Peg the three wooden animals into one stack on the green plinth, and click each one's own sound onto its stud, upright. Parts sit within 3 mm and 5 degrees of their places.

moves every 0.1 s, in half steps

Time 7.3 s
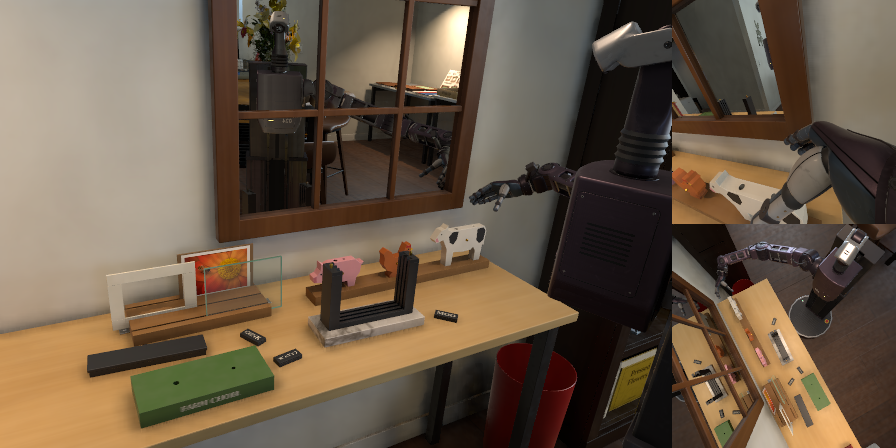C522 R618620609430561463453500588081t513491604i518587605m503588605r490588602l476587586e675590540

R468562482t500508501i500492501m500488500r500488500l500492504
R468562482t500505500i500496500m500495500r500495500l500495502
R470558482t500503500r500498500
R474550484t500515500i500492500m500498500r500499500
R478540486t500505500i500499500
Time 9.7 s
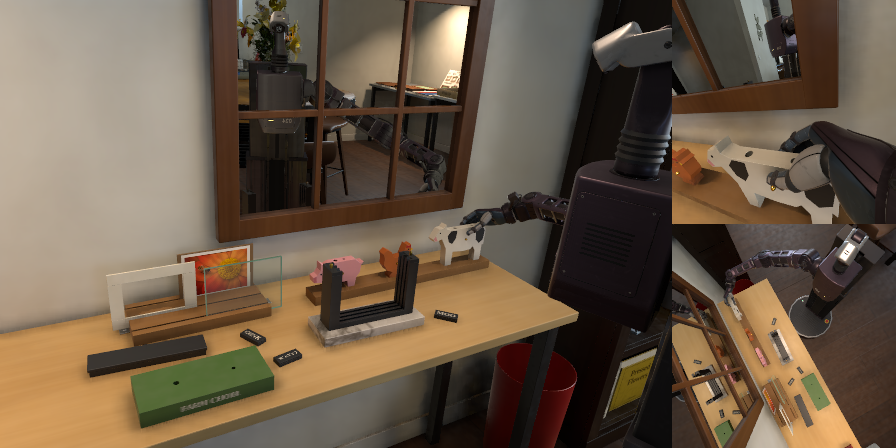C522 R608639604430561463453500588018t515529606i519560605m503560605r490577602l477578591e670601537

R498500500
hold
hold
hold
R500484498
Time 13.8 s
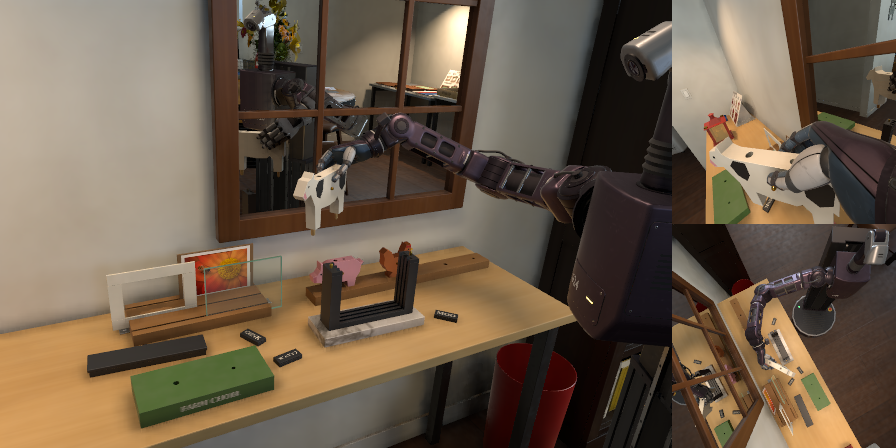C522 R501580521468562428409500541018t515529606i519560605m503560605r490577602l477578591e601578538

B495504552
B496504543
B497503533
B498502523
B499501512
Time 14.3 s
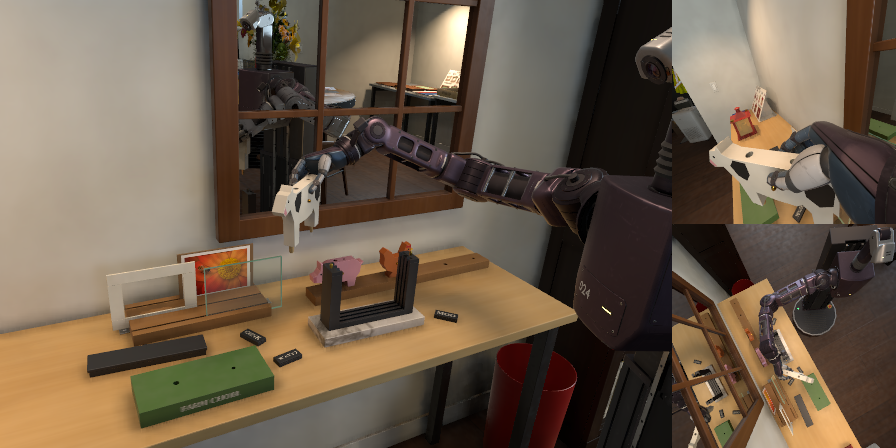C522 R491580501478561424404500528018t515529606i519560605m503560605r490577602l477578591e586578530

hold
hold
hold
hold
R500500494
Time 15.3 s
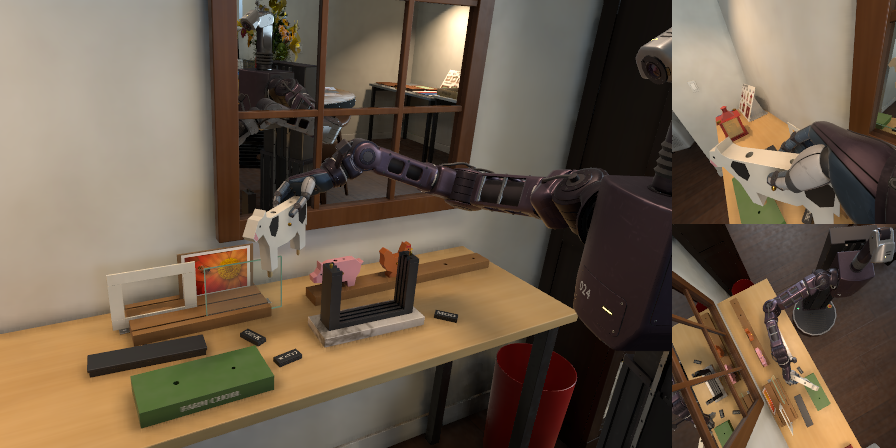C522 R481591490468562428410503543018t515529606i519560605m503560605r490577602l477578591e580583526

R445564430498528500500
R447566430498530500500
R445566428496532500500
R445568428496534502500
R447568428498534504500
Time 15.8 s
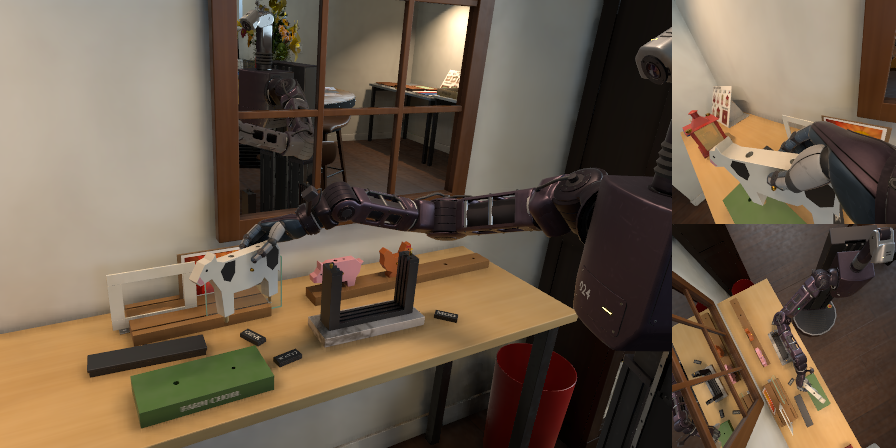C522 R466609473450560438425505566018t515529606i519560605m503560605r490577602l477578591e568597512

R449568428498536504500
R449564430496536506500
R455558434496532506500
R463550442498528506500
R474540454498524506500
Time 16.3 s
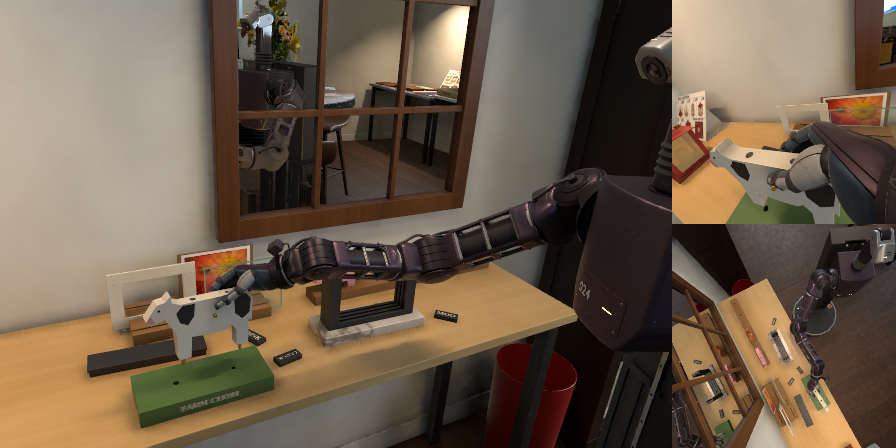C522 R453624457432555452445504583018t515529606i519560605m503560605r490577602l477578591e558610487

R482528468500518504500
R492514482500510502500
hold
R502498498
hold
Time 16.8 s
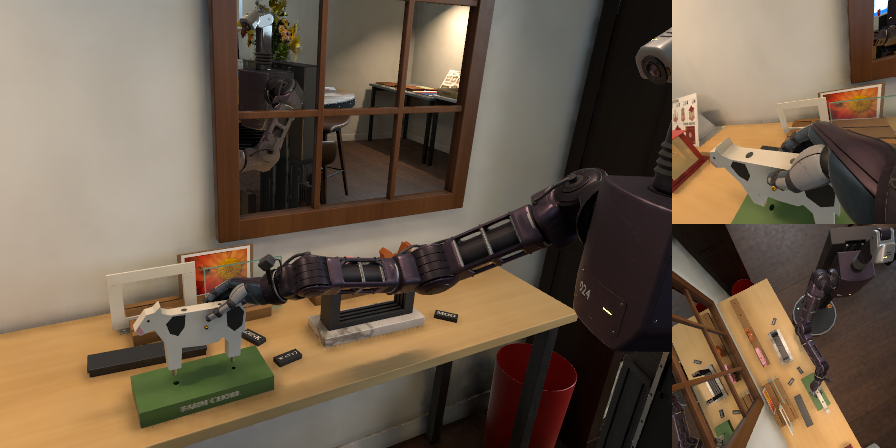C522 R451627454428554456450504587018t515529606i519560605m503560605r490577602l477578591e556612479

hold
hold
hold
R504496500
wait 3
R502502496506500500500
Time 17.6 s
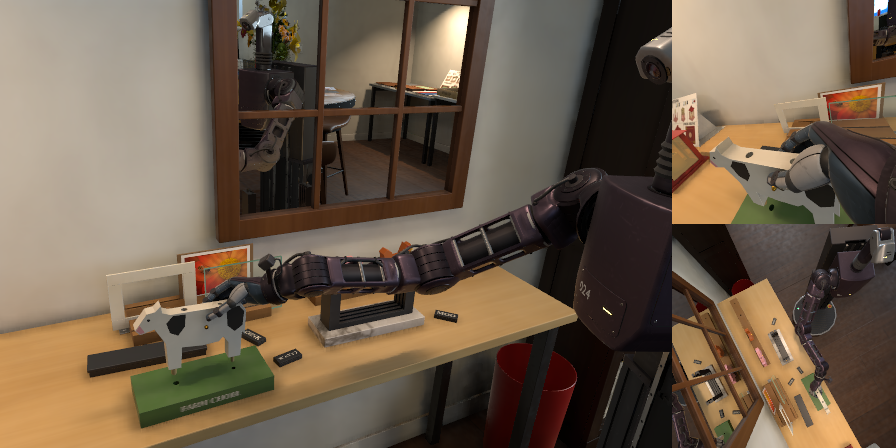C522 R451627454428555456450504587018t515529606i519560605m503560605r490577602l477578591e556612479

R500504494512500498500
R500506494510500498500
R500508498
R502512500
R504512498
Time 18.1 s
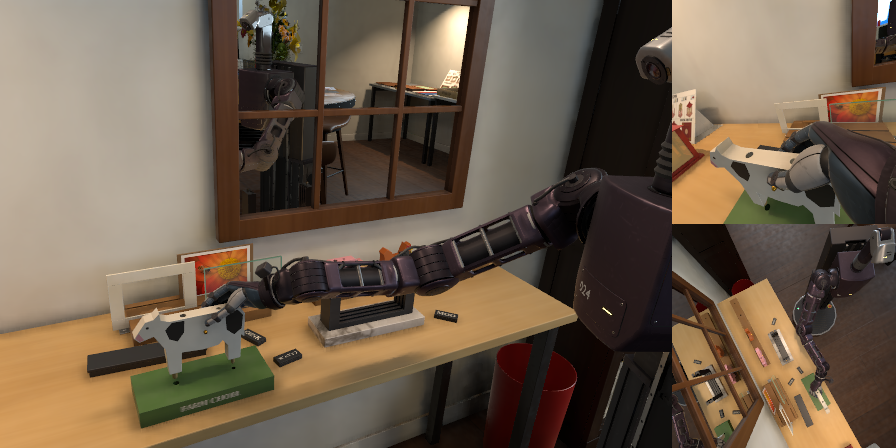C522 R450630453429558460450499587018t515529606i519560605m503560605r490577602l477578591e555612478

R504510498
R502506498
R502506498
R502506498
R504508498e500498504
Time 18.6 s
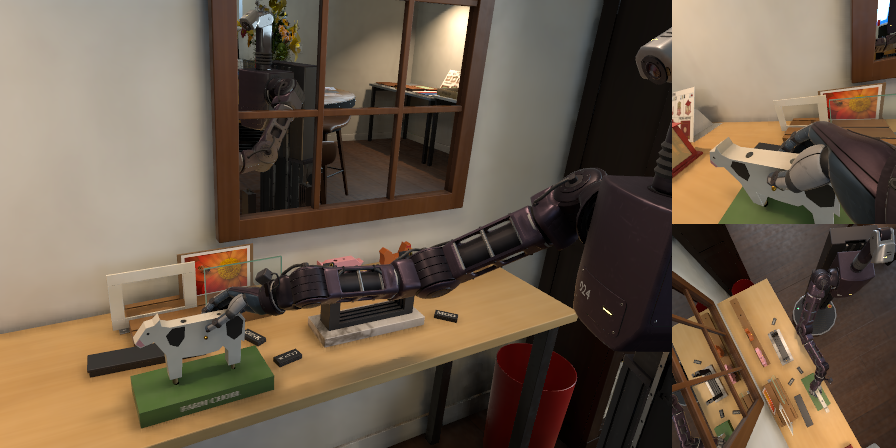C522 R450632453429558460450499587018t515529606i519560605m503560605r490577602l477578591e556612477

R504508498
R502510500
R502514498
R502514498
R502512498
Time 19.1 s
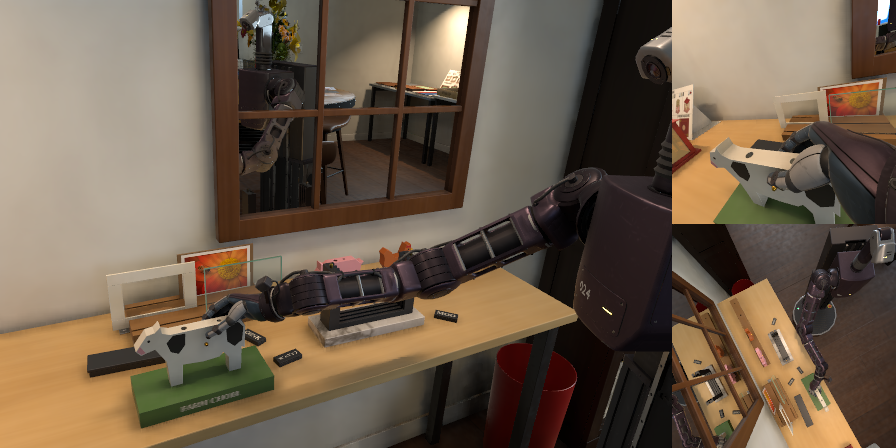C522 R450636453429558460450499587018t515529606i519560605m503560605r490577602l477578591e556613476

R504506498
R504502498
hold
hold
Rt498507498i500505500m500505500
Rt495483499i500513500m500510500
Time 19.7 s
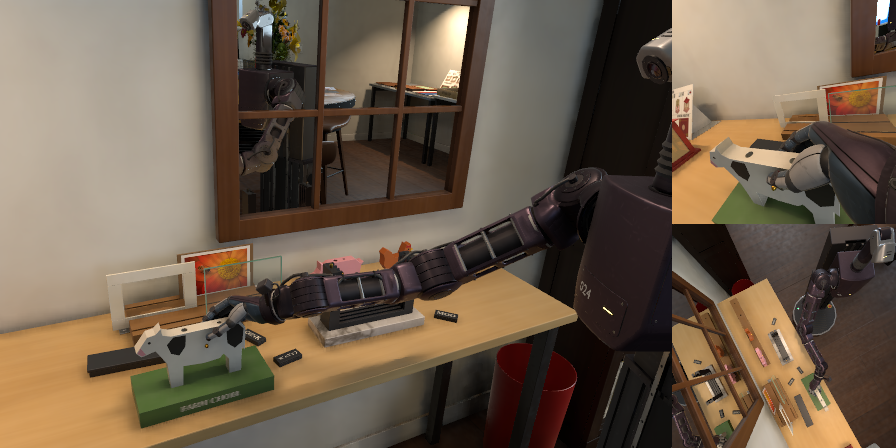C522 R451637453429558460450499587019t515529606i520561605m503560605r490577602l477578591e556613476

Rt495479499i500514500m500510500
Rt496473499i501514500m500511500
Rt496479497i500505500
R502498498t497490498i499499500m500503500
Rt498500499i498496500
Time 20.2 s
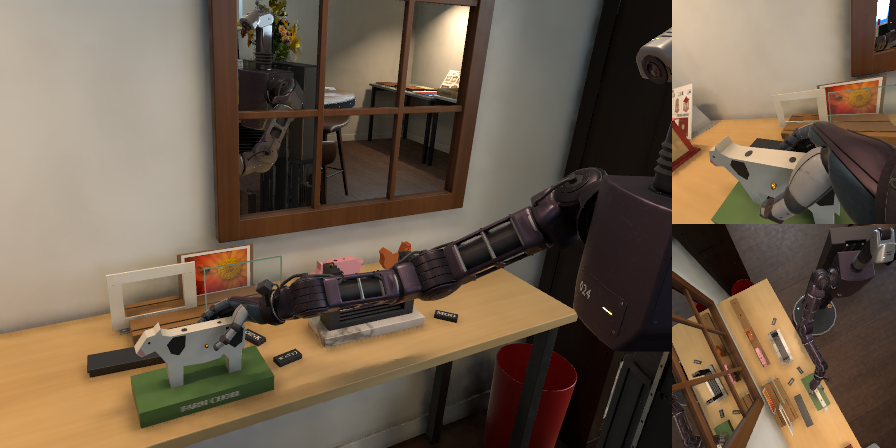C522 R451637453429558460450499587062t509501604i520576605m503574605r490577602l477578591e556613476

Rt499504501
Rt500504501
Rt500503500
hold
hold
hold
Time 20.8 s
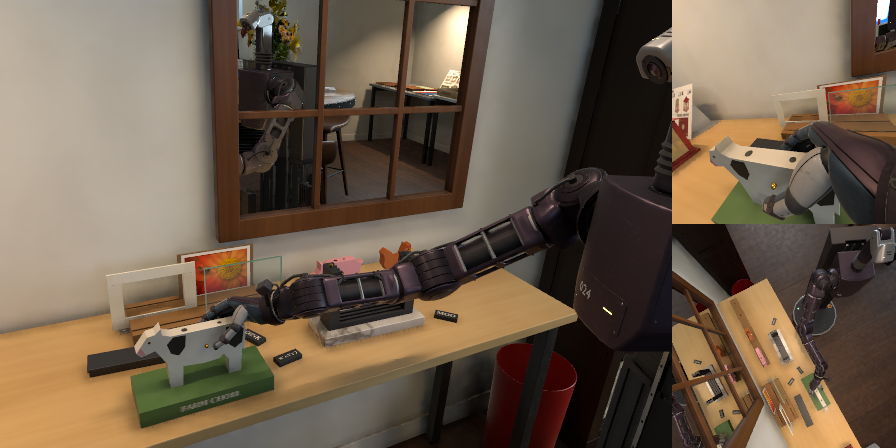C522 R451637453429558460450499587055t508506604i518573605m503574605r490577602l477578591e556613476

R514476504
R526452512
R538440532
R544438550500500498500
R549440568e531484582
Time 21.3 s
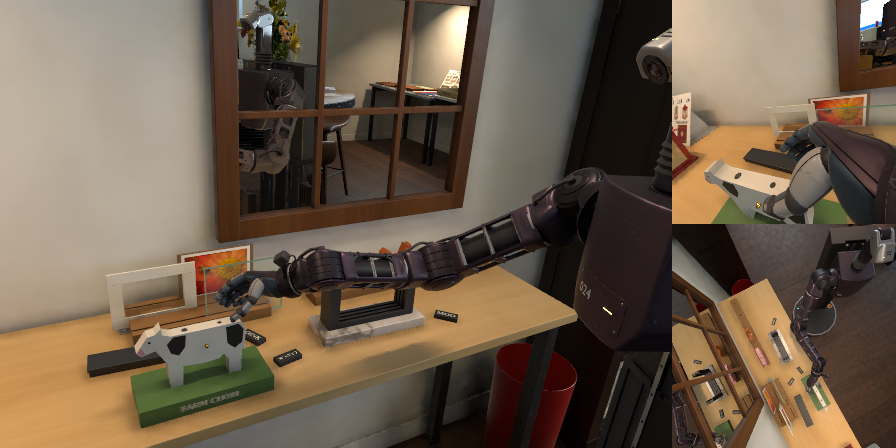C522 R459625461429558460450500587055t508506604i518573605m503574605r490577602l477578591e560613486

R549448578502500498500e535480586
R545456576502502496500e535478574
R541464570502504494500e531478562
R530472554502504496500
R522478540502504496500
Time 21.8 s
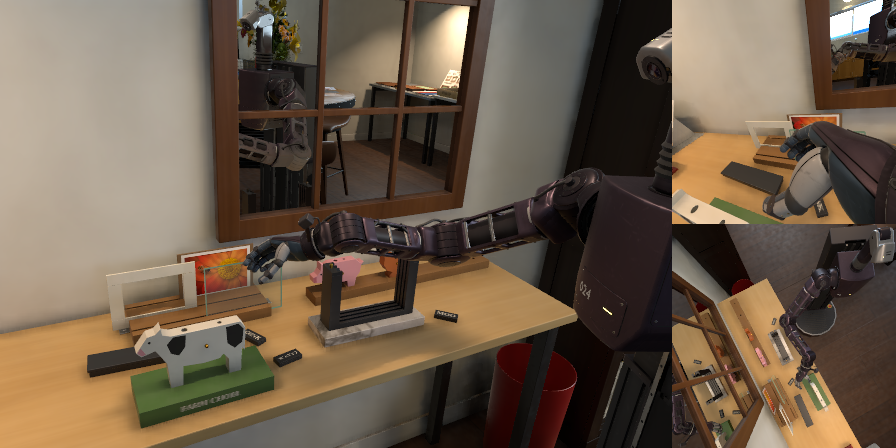C522 R468616479430561463453500588055t508506604i518573605m503574605r490577602l477578591e568608504

R512486522
hold
hold
R502500498
hold
B501501496
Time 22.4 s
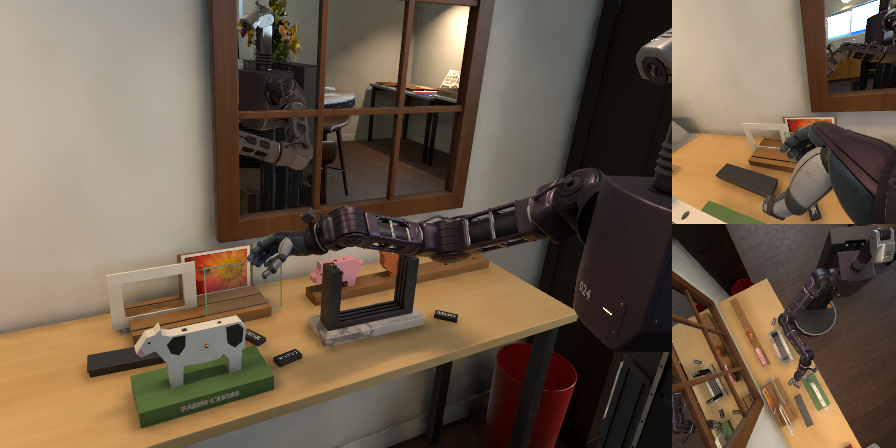C522 R469615481430562463453500588055t508506604i518573605m503574605r490577602l477578591e569607506

B505503482
B509505465
B513507450
B516509441
B516509440
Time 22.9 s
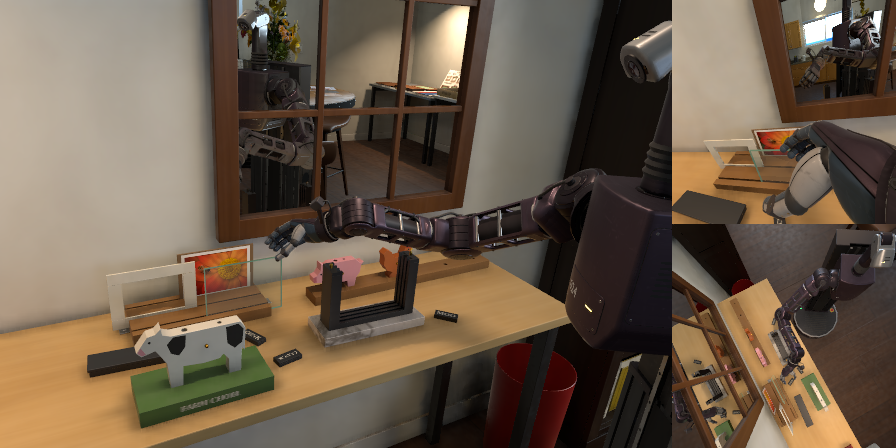C522 R476615504425562475469500595055t508506604i518573605m503574605r490577602l477578591e577607511

B515508446
B512507457
B507504474
hold
hold
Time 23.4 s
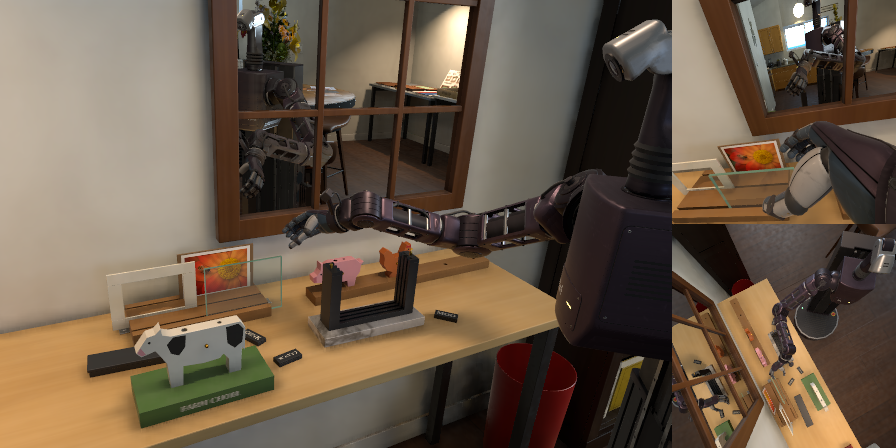C522 R482615519423562483479500598055t508506604i518573605m503574605r490577602l477578591e585607515

hold
hold
hold
hold
hold
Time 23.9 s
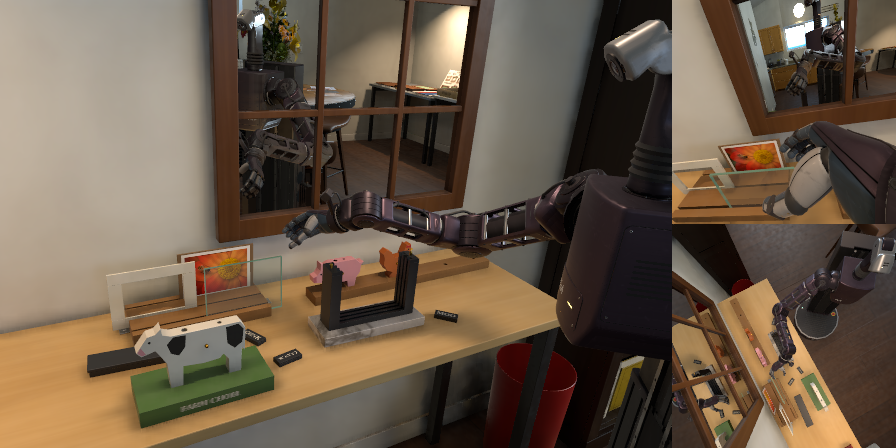C522 R482615518423562483479500598055t508506604i518573605m503574605r490577602l477578591e584607515

R516500518494496498500
R534502540486492496500
R551508562480486494500
R561514573476484492500
R565518577478482494500
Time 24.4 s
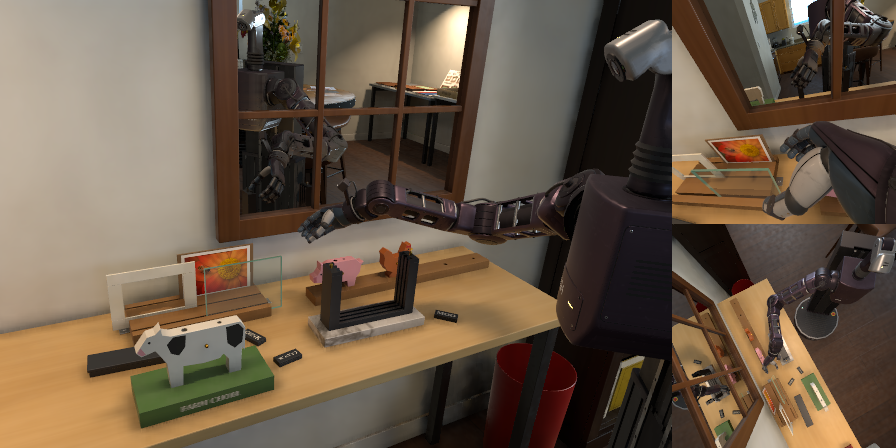C522 R492618532429562467470516594055t508506604i518573605m503574605r490577602l477578591e596602523

R567522579482482496500
R567526577488482500500
R569530573496484504500e562458525
R571534567506488508500
R571538559514490512500
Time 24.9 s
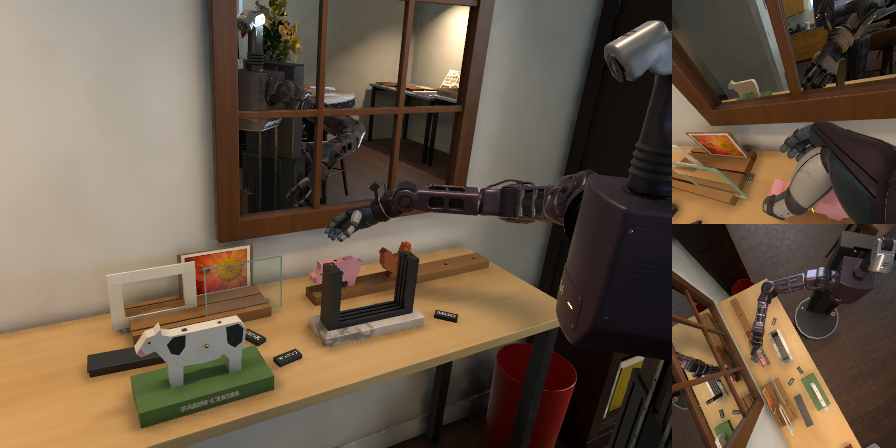C522 R510625551432558455456518588055t508506604i518573605m503574605r490577602l477578591e613592530

R564534545520494514500
R556530532520496514500
R544522518518498512500
R534516510514500508500
R518508502
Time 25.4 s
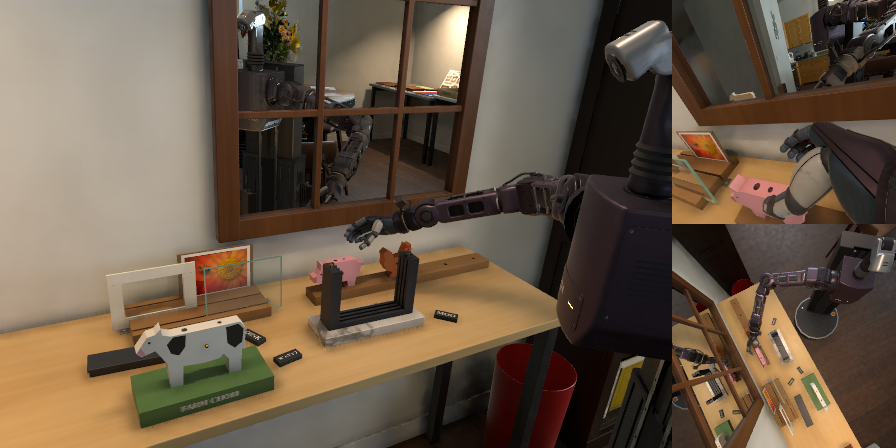C522 R522632558428557462453500588055t508506604i518573605m503574605r490577602l477578591e623586531

hold
hold
hold
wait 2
R498500494
hold
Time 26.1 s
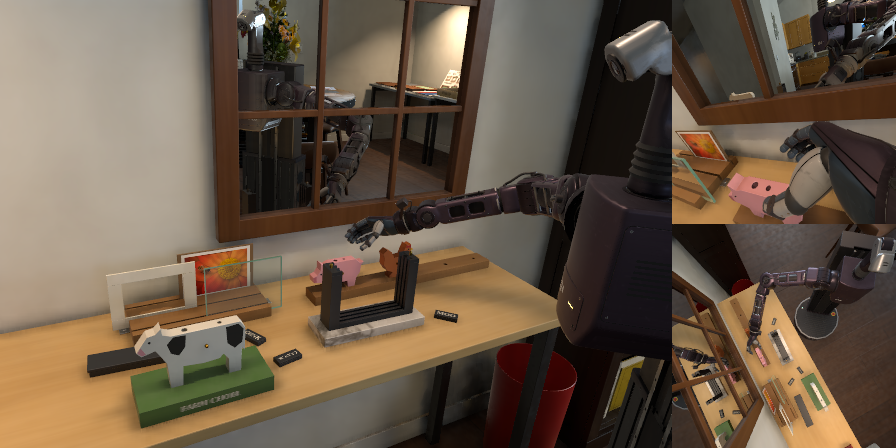C522 R522632558428557461453500588055t508506604i518573605m503574605r490577602l477578591e624586531

hold
hold
R492514490
R482532484
R476544482
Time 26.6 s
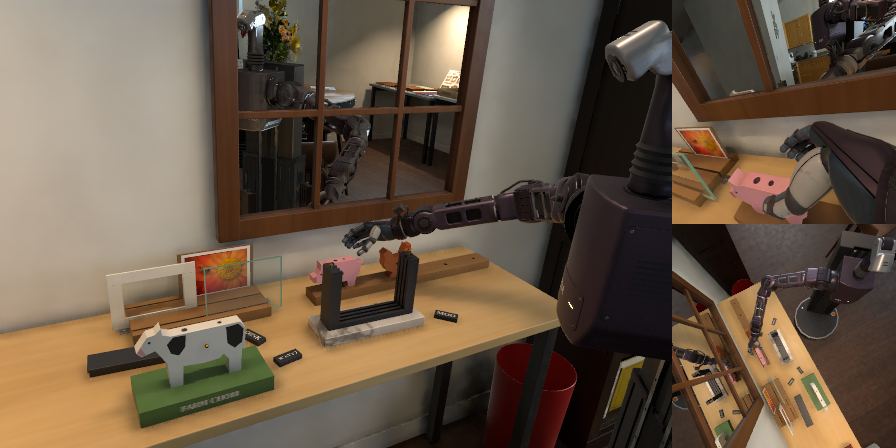C522 R520637557428557461453500588055t508506604i518573605m503574605r490577602l477578591e622590530

R476546484
R478542484
R482534486
R486526488
R490518492
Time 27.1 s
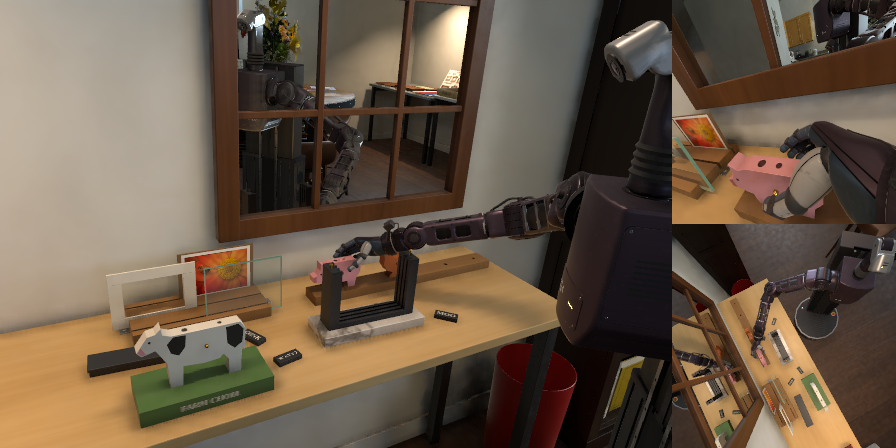C522 R515646554428557461453500588055t508506604i518573605m503574605r490577602l477578591e617600527

R494510494
R498502496
hold
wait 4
R502498498
hold
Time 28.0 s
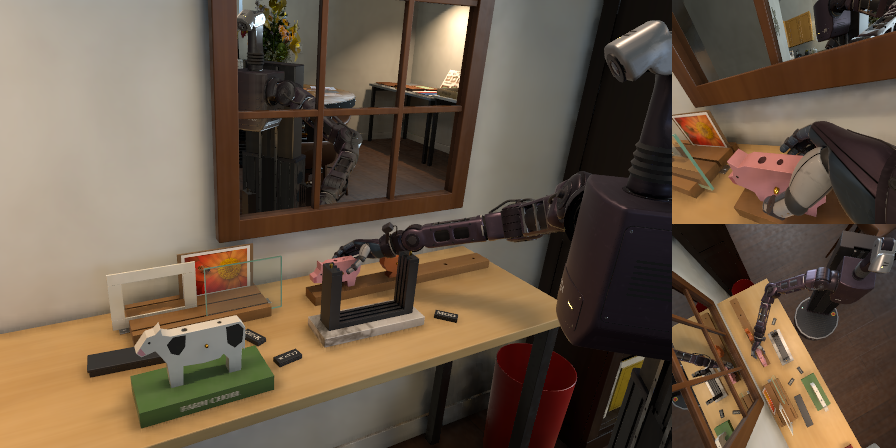C522 R514647554428557461453500588055t508506604i518573605m503574605r490577602l477578591e616601526

hold
hold
Rt502513500i499488500m500491501
Rt502519502i501494502m499494503
Rt502522500i501486499m499488499
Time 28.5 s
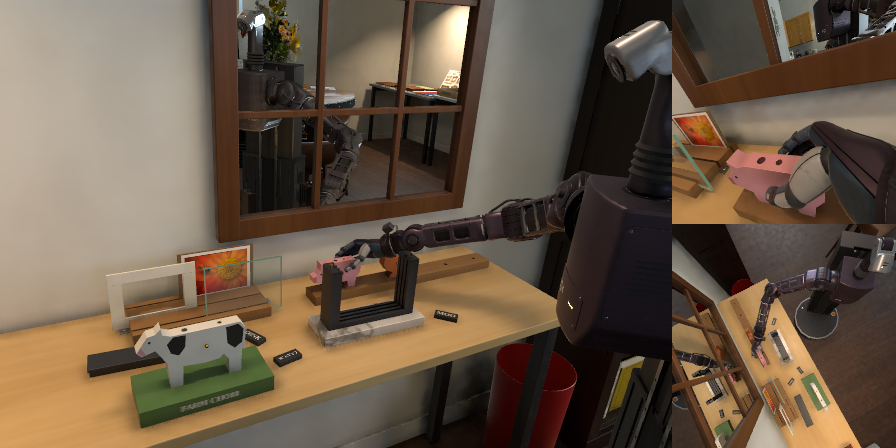C522 R514647554428557462453500588036t510519605i518566607m503567607r490577602l477578591e616601526

Rt503522498i501486498m500487497
Rt504521495i500486497m501487496
Rt505525492i499487496m501489497
Rt505526491i499487496m501489496
Rm500488496
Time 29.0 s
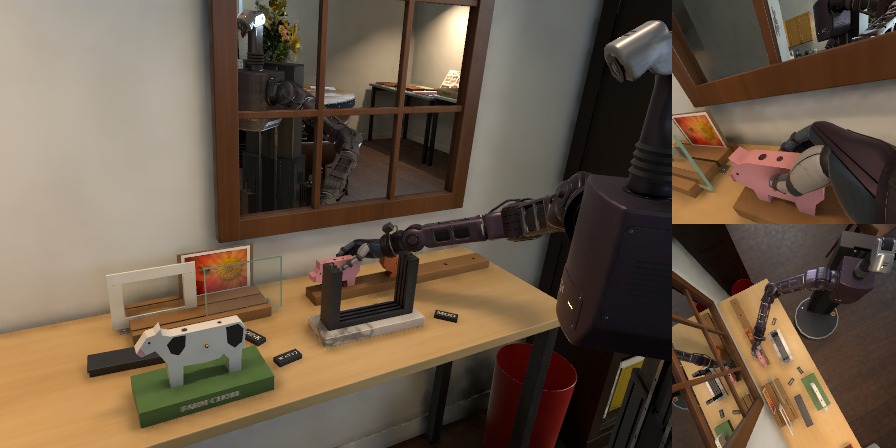C522 R514647554428557461453500588019t512528605i519559605m503559604r490577602l477578591e616601526

Rt504526491
hold
Rm501489496
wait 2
R500482498
R500464498
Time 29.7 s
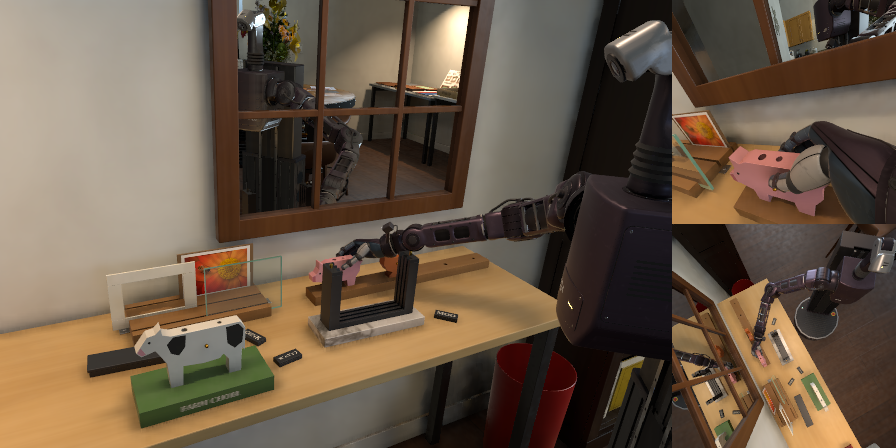C522 R514646554428557461453500588019t512528606i520559605m503559604r490577602l477578591e616601526

R498446496
R494434488
R482424470498498500500
R470418452496496500500
R459420438498496500500
